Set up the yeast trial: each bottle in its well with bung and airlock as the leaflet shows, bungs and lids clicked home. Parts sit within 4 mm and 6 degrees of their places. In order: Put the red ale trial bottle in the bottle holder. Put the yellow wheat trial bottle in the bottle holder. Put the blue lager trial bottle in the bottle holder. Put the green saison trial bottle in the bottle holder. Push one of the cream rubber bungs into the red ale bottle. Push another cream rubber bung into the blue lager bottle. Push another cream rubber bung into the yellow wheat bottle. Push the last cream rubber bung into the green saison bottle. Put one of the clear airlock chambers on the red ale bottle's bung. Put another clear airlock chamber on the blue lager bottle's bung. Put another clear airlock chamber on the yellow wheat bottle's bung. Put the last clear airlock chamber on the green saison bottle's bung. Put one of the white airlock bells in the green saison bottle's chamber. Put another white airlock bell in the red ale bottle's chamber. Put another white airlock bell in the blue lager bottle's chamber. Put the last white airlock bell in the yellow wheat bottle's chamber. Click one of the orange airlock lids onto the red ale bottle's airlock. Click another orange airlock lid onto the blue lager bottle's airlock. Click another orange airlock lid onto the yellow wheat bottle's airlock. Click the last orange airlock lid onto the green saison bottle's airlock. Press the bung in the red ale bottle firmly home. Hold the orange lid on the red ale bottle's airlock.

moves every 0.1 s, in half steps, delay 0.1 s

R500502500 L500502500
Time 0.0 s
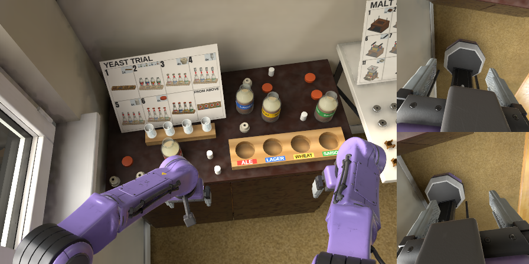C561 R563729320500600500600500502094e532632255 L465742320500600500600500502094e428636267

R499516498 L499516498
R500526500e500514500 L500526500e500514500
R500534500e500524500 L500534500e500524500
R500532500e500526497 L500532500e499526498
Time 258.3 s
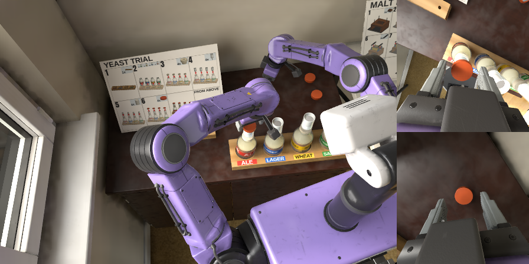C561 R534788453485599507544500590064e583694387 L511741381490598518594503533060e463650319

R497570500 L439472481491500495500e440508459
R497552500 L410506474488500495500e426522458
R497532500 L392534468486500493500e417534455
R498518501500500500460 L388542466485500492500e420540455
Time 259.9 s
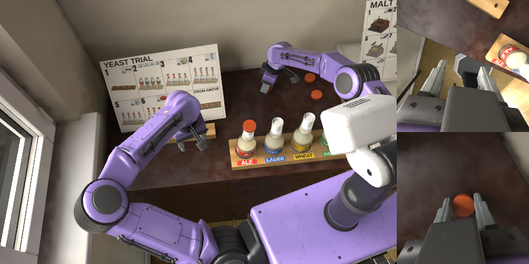C561 R533796453485599507544500590041e581703387 L466746368500600500594500533060e431665296

R499490498
L500510500
R500508500
hold
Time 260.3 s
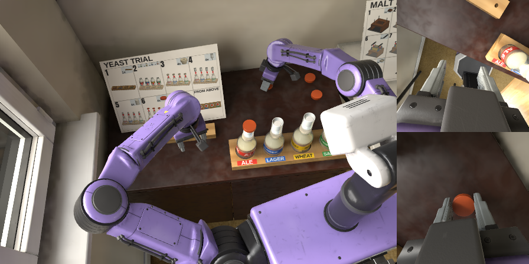C561 R533792453485599507544500590041e582699387 L466746368500600500594500533060e431665296

hold
R495502491
R490492479500496500500
R481474461500492500500
R472458445500490500500
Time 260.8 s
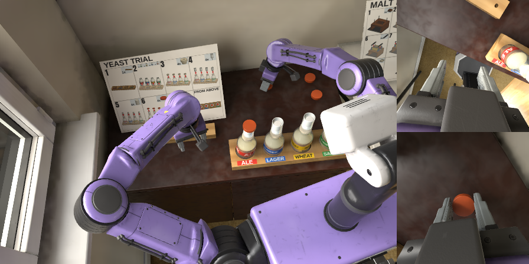C561 R533791452485599507543500590041e582697387 L466746368500600500594500533060e431665296

R462442430500486500500
R459436420500484500500e502410475
R458432413500482500500
R462430412497480500500
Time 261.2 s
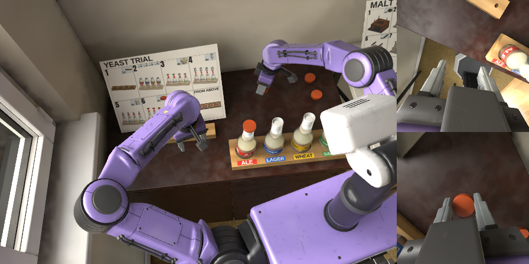C561 R525778438484598507534499594041e582677382 L466746368500600500594500533060e431665296

R468428412497478500500
R477428410497478500500
R487426409499478498500
R497426409499478498500
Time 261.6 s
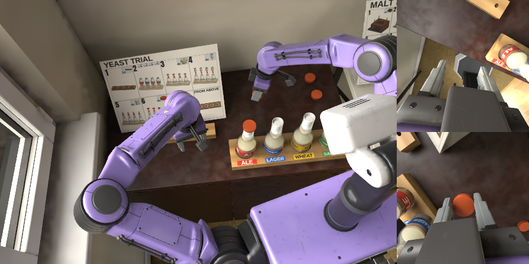C561 R520763422483598504521500598041e584662374 L466746368500600500594500533060e431665296

R509426409499480498500
R518428409497480500500
R528428409497480500500
R535430411497480500500
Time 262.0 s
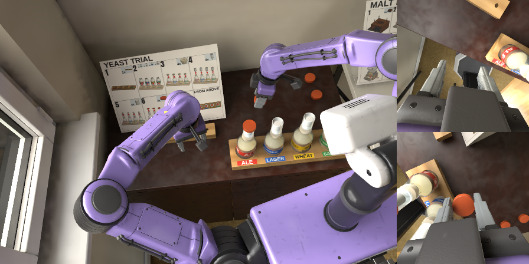C561 R521750407483598503510499599041e589651367 L466746368500600500594500533060e431665296

R539430413499480498500
R540436414499482498500
R535460424499484498500
R530488436497488500500
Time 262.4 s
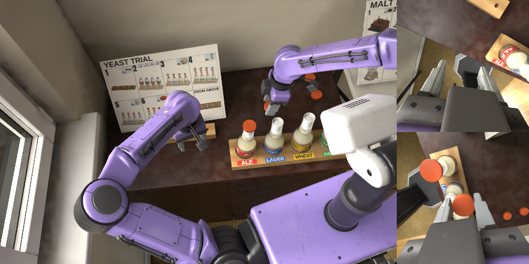C561 R528735391483598500498499600041e602641356 L466746368500600500594500533060e431665296

R518516462
R508530485
R502530499
hold
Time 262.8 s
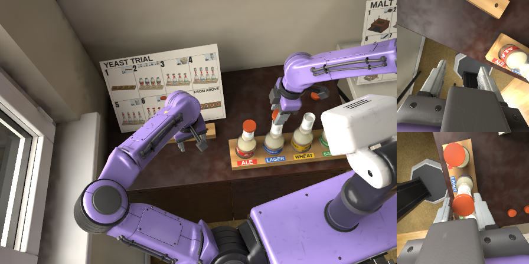C561 R532734382483598499493500600041e607639352 L466746368500600500594500533060e431665296

hold
hold
R500518500
R500528500
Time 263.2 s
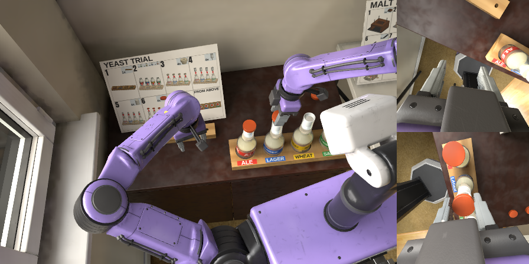C561 R532736382483598498493500600041e606639353 L466746368500600500594500533060e431665296

R500540500503500500500
R500544500
R500542500
R500536497500500500500
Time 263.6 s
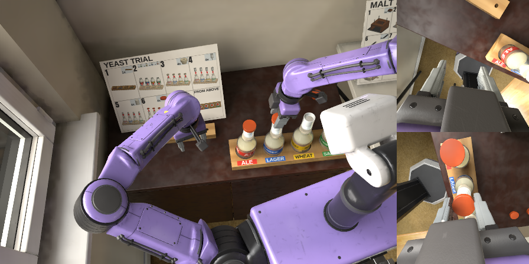C561 R532741382483598500493499600041e603640354 L466746368500600500594500533060e431665296

R502530499
R500528500
R500522500
hold
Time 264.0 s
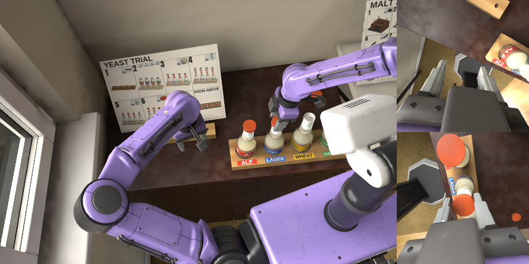C561 R532744382483598499493499600041e602640355 L466746368500600500594500533060e431665296

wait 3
R500514500
R500510500
R500506500
R500502497 L500510500
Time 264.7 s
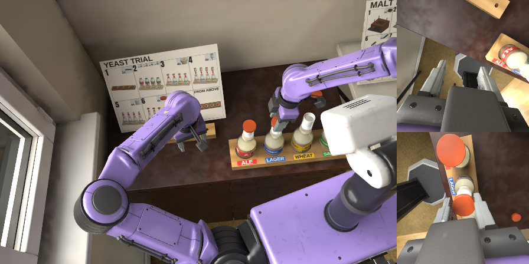C561 R532744382483598500493499600041e602640355 L466746368500600500594500533060e431665296

hold
R502504499
hold
R500508500
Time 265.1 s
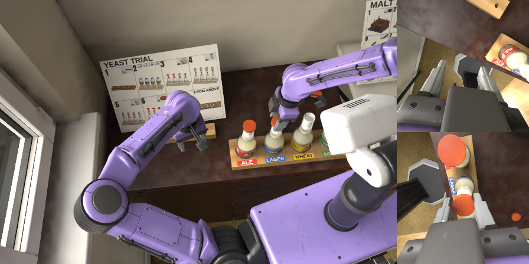C561 R532744382483598500493499600041e602640354 L466746368500600500594500533060e431665296

hold
hold
R500514500
R500518500500500500520
hold
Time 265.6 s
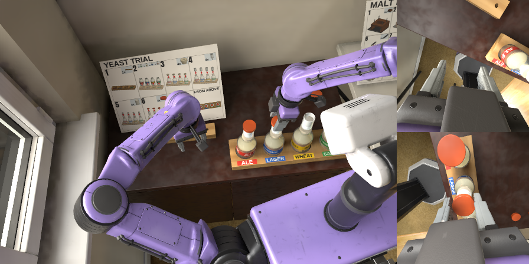C561 R532744382483599500493499600053e602640355 L466746368500600500594500533060e431665296

hold
hold
hold
hold
R500498500
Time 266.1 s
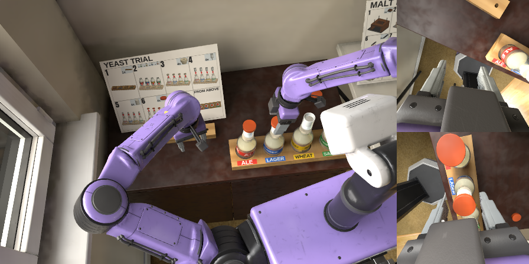C561 R532744382483599500493499600061e602640355 L466746368500600500594500533060e431665296

R501484502
R511462509502500499500
R524450522502500496500
R546470548501500492500
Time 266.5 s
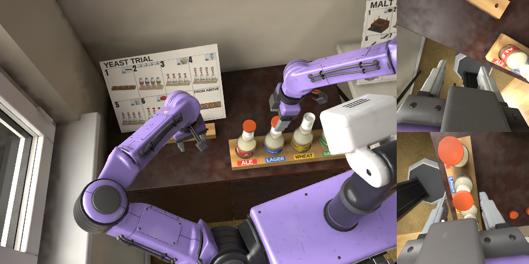C561 R533739383483599500493499600061e604639353 L466746368500600500594500533060e431665296

R566502572500500487500e532514523
R579532588498500486500e525522536
R583542592500500487500
R582544591501500486500
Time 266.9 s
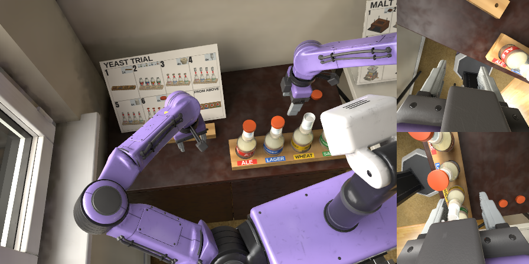C561 R547738398491600500492500600061e611642357 L466746368500600500594500533060e431665296

R581542586501500486500
R575540580503500487500
R567538574502500490500
R552532556502500493500
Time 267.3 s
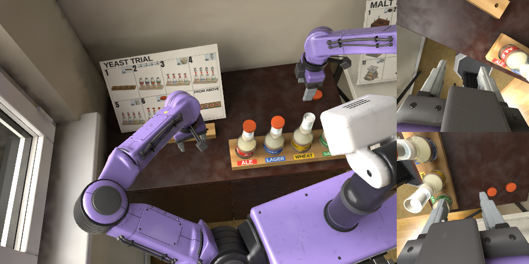C561 R559743412498600500492500600061e613645362 L466746368500600500594500533060e431665296

R534524537
R517516517
hold
hold
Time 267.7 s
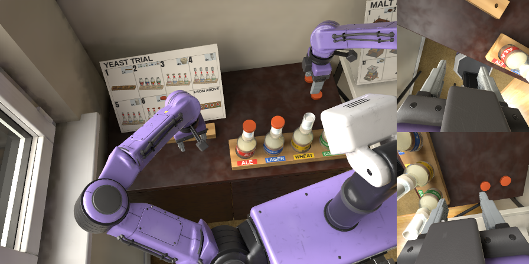C561 R565745418500600500493500600061e614648366 L466746368500600500594500533060e431665296

hold
hold
B500500495
R500510500 B500500481
B500500462
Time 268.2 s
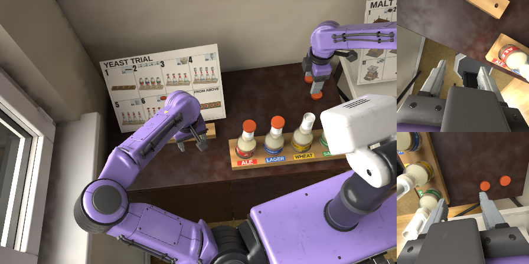C561 R565745418500600501493499600061e615648365 L466746368500600500594500533060e431665296

R504512502 L504510502 B500500449
R507512502 B500500447
B500500455
B500500473
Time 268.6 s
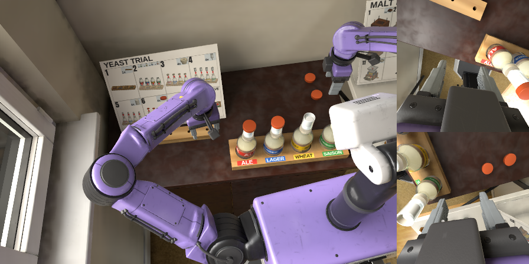C561 R586746415500600500507500600061e627648355 L480746380500600500598500519060e435665316

R495508497
R492508499 L493510498
R494508500
hold
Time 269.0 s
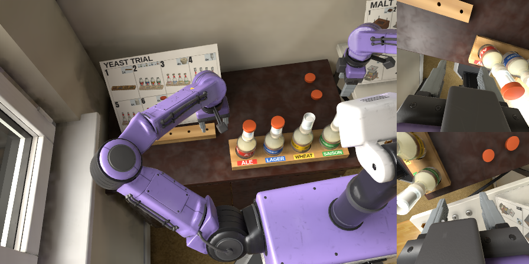C561 R589745414500600501510499599061e628648354 L483746382500600500599500516060e436665318

hold
R499510511501504502504 L503502500
R492520525500508503500
R486540551501516504500
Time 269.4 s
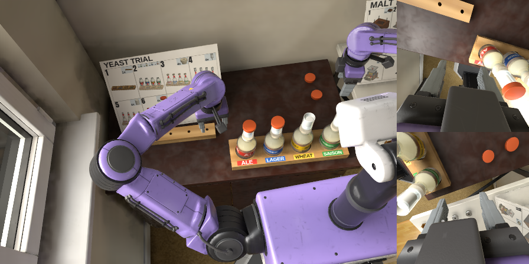C561 R589745415500600501511499599064e628648354 L483745382500600500599500516060e436665318

R481560574501524507500
R478574595502534509500
R475580604503540510500
R475582610505542512500
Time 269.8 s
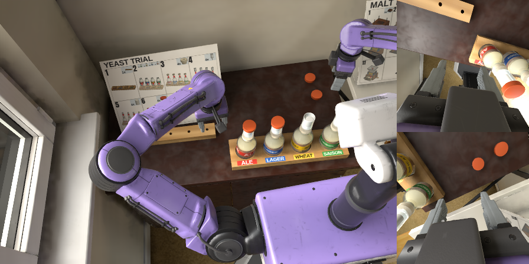C561 R585754429496600501528500596065e621660367 L483745382500600500599500516060e436665317

R473582611506544513500
R473582611507542512500
R475584607509540511500
R479588593509534508500
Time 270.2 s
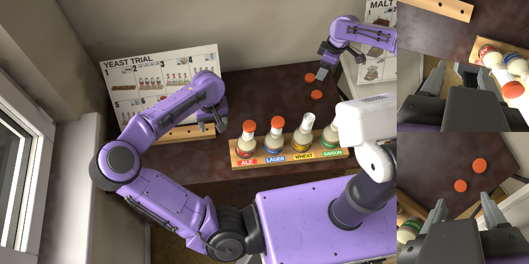C561 R581766447490599505550501587065e615674375 L483745382500600500599500516060e436665317

R484590571508526506500
R491578542507516505500
R495560519
R500536506
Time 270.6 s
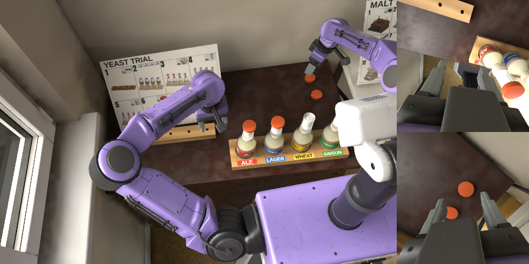C561 R578781461487599510565501576065e607696381 L483745382500600500599500516060e436665317

hold
hold
R500510500500500500500
hold
